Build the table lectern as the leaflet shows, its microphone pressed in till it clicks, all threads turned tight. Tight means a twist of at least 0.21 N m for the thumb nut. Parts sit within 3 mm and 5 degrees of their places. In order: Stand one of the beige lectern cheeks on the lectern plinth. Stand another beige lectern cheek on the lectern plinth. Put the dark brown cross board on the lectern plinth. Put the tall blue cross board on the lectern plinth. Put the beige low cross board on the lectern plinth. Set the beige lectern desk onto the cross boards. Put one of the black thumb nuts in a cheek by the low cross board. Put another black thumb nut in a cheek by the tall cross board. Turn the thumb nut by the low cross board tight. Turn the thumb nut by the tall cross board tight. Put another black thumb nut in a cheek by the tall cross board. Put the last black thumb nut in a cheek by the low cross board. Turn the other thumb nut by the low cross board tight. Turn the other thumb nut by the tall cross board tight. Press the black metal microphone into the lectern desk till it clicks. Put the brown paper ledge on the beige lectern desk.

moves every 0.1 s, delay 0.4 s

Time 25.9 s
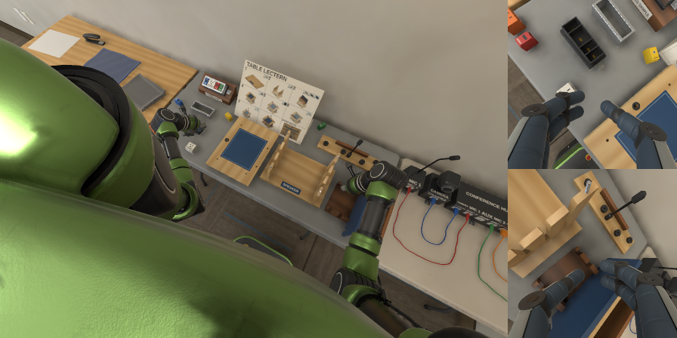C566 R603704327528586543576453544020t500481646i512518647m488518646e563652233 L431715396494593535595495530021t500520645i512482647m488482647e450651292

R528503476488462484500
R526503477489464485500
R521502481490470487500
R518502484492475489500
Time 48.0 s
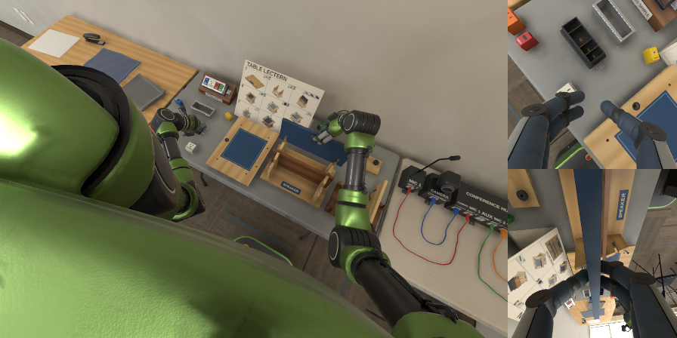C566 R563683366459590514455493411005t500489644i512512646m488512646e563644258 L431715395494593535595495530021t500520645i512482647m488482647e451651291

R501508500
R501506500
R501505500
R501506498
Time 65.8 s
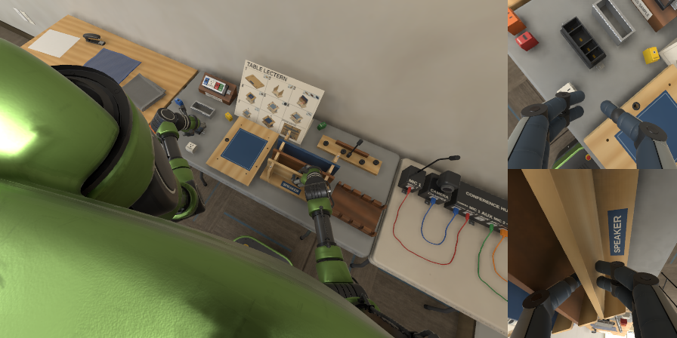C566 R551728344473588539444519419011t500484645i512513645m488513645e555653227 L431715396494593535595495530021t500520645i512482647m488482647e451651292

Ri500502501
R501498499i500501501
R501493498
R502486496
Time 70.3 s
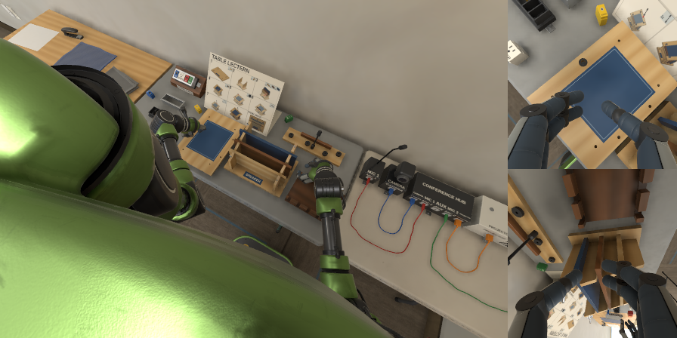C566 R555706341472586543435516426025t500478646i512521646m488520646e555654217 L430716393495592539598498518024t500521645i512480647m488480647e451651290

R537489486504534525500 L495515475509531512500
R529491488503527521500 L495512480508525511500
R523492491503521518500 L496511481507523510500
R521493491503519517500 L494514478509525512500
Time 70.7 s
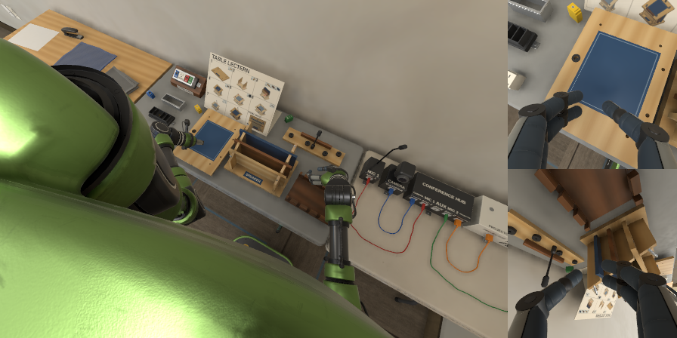C566 R568702337471575559408496460025t500478646i512521646m488520646e554653212 L428723383502586550595513473026t500522645i512479647m488479647e451652287

R523493491503519519500 L493516475511528515500
R528491489503522524500 L494516474512528516500
R532489487504524528500 L495514476511526515500
R531490487504523528500 L496512480509522513500
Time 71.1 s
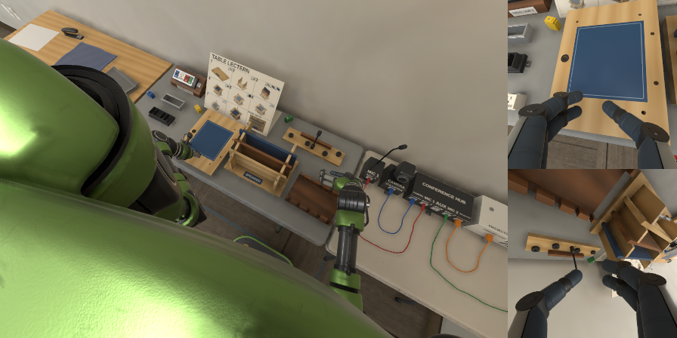C566 R577699334473566570404474487025t500478646i512521646m488520646e553653209 L426728376508582557580529448026t500522645i512479647m488479647e452653283

R527491489504520525500 L496512481509520513500
R523492492504516521500 L494514478512523516500
R520493493503513520500 L493518473515527520500
R524493491504514524500 L492520469518530523500
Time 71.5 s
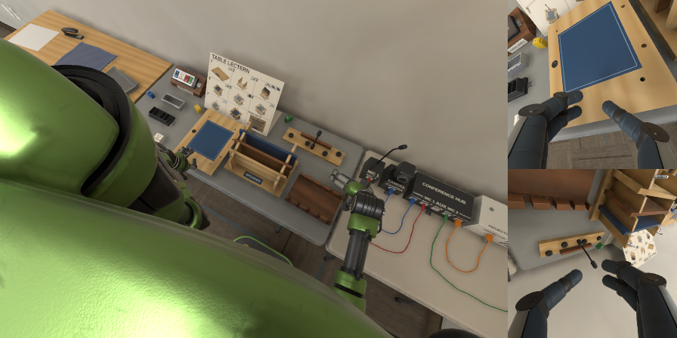C566 R586696331474556579414450508025t500478646i512521646m488520646e552653209 L424733369513576564557547433026t500522645i512479647m488479647e454653279

R529491488505516530500 L493522469519531524500
R536489486506519537500 L497520478517527522500
R539488485507519542500 L502519489513521518500
R538488486508517541500 L506514501508513512500
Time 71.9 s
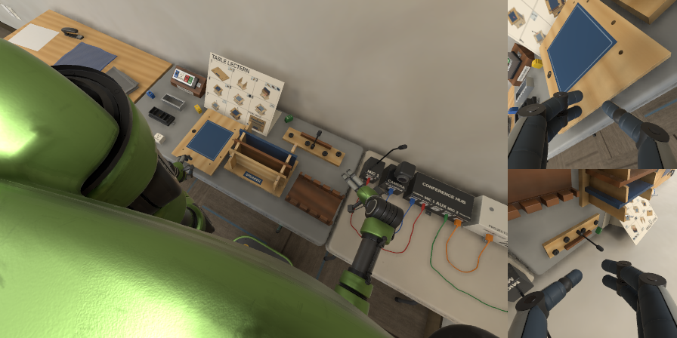C566 R595693328477545586437425521025t500478646i512521646m488520646e551653211 L422739360519567572520569430026t500522645i512479647m488479647e459654273

R534489488507515536500 L507510509504506507500
R525491491506511528500 L505505509502502503500
R518493493504507520500
R509496495502504511500
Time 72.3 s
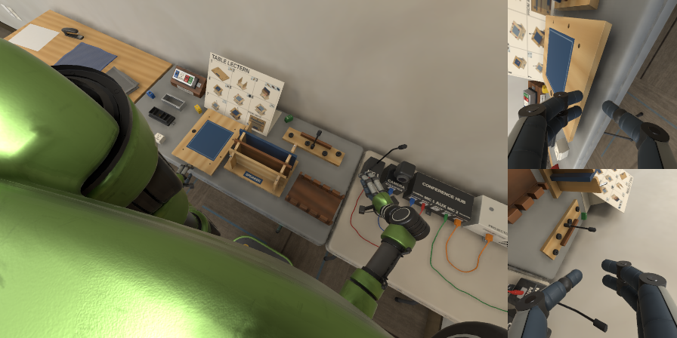C566 R608689324480527594483404524025t500478646i512521646m488520646e553654216 L422746356526559577485581443026t500522645i512479647m488479647e461654270

L500499499
hold
hold
hold
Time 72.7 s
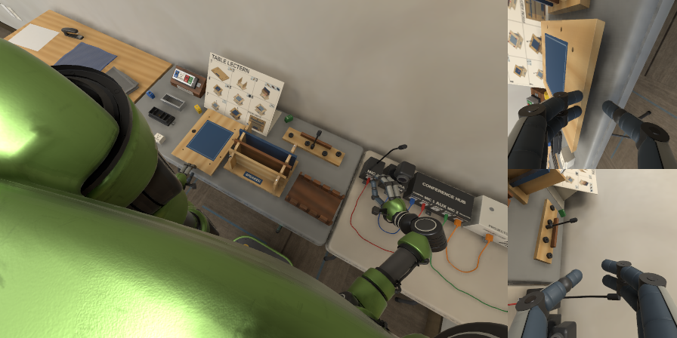C566 R616686321485517597513403519025t500478646i512521646m488520646e557654219 L423747358525559577481581444026t500522645i512479647m488479647e460654270

hold
hold
L500500500
hold
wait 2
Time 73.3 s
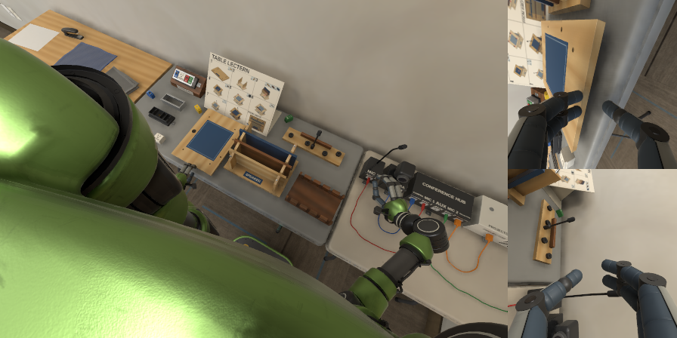C566 R616686321485517597514403519025t500478646i512521646m488520646e557654219 L423747358525559577482581444026t500522645i512479647m488479647e460654270

L502500503
L504500508
L507501513
L508501515
L509500516
L509499516
L510499516
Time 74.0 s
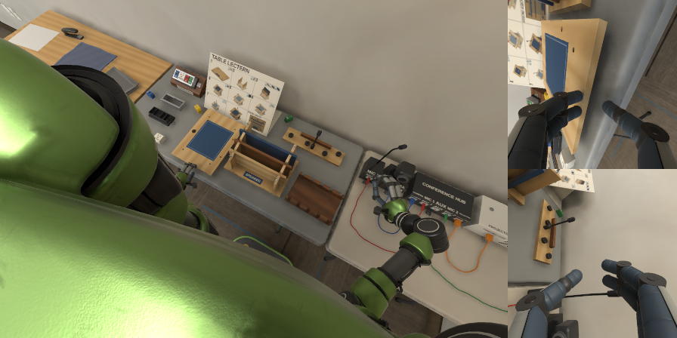C566 R616686321485517597514403519025t500478646i512521646m488520646e557654219 L424747360525559577482581444026t500522645i512479647m488479647e460654271

L509499515
L508499514
L507499512
L505500508
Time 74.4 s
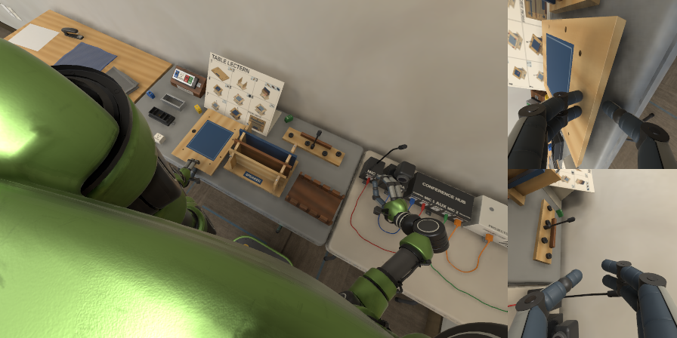C566 R616686321485517597514403519025t500478646i512521646m488520646e557654219 L428748366525559577482581444026t500522645i512479647m488479647e458654274

hold
hold
hold
Li500504500m500504500
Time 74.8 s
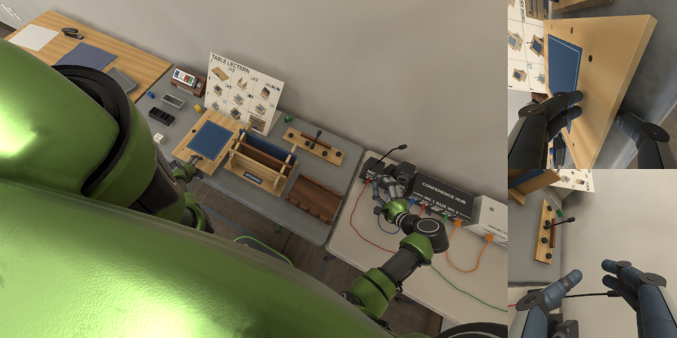C566 R616686321485517597514403519025t500478646i512521646m488520646e557654219 L430748371525559577482581444026t500522645i512479647m488479647e457654276

Li500505500m500505500
Li500505500m500505500
Li500505500m500505500
L500499499t500499500i500501500m500501500
Lt500485495i500511496m500511496
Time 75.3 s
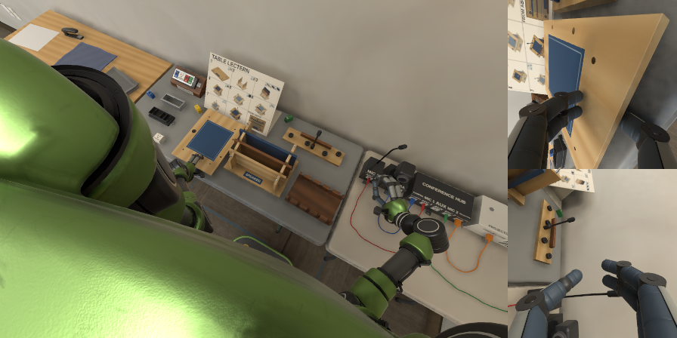C566 R616686321485517597514403519025t500478646i512521646m488520646e557654219 L431748371525558577482581444024t500522645i512482647m488482647e457654276

Lt500471486i500521490m500521490
Lt500464479i500529485m500529485
Lt500468481i500529484m500530484
R500500499 Lt500471483i500530484
hold
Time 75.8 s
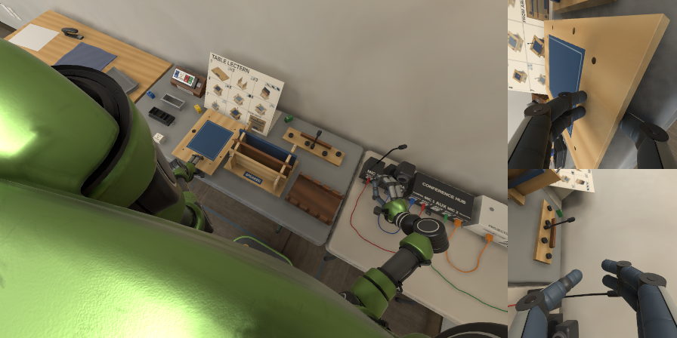C566 R616686321485517597514403519025t500478646i512521646m488520646e557654219 L431747372525558578482582445016t500518644i512484646m488484646e457654276

hold
hold
Rt500492500i500508500m500509500 L500494499499500500500
Rt500489500i500511500m500512500 L500487499501500499500
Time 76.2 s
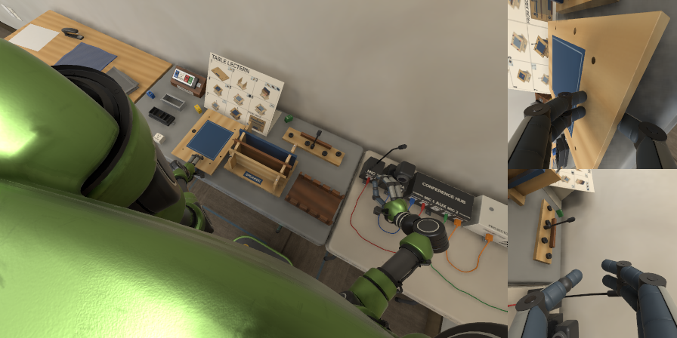C566 R616686321485517597514403519025t500478646i512521646m488520646e557654219 L431747372526556579482583447014t500515643i512485646m488485646e457654276

Ri500510500 L500479500504500498500
L500474501508501497500
L500473501512501496500t500472484i500526486
L500475500516500495500i500524487m500525487
L499477501519500494500
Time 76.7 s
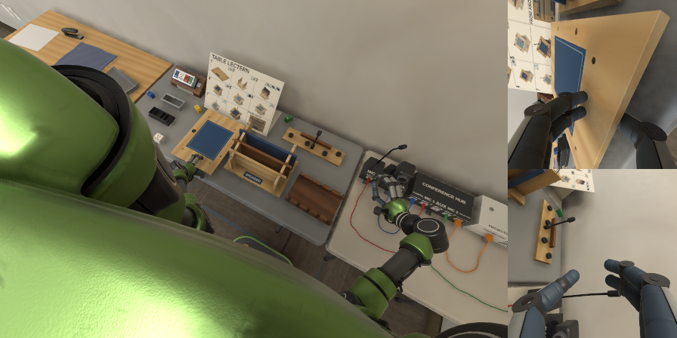C566 R616686321485517597514403519038t500472646i512526647m488527647e557654219 L431746372526554580483584448012t500515642i512486646m488486646e457654274

L499479500521499493500
L499480501522499493500
L500481501523499492500t500475487m500524486
L500479501524500492500
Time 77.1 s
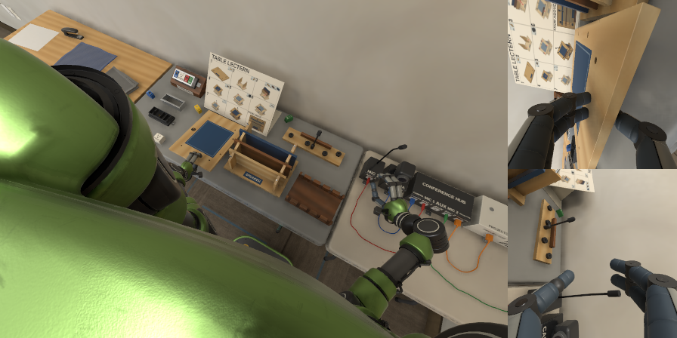C566 R616686321485517597514403519048t500467646i512532647m488532646e557654219 L431736372529539587488592463006t500514642i512491644m488490644e460654270

L499479501524500492500t500478489m500526485
L499480501523500493500i500524486m500527484
L499480501523499493500t500480491i500525485m500528483
L499478500520499493500t500482492i500526484m500529482
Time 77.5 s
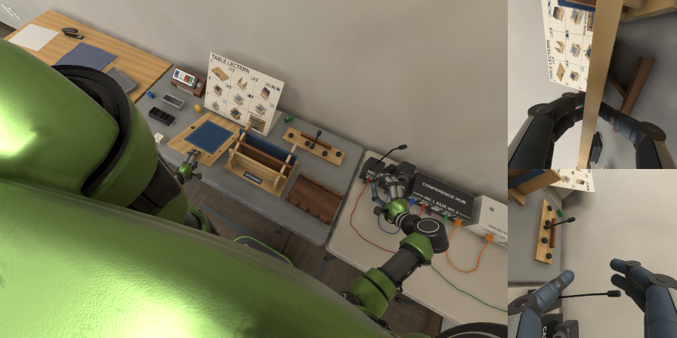C566 R616686321485517597514403519048t500467646i512532647m488532646e557654219 L432730373531516594495599485005t500511640i512490645m488489645e461654270

L499474498518499494500t500482493i500528482
L498466495514500496500
L499459492512500496500
L498452489509500497500t500483493m500529481
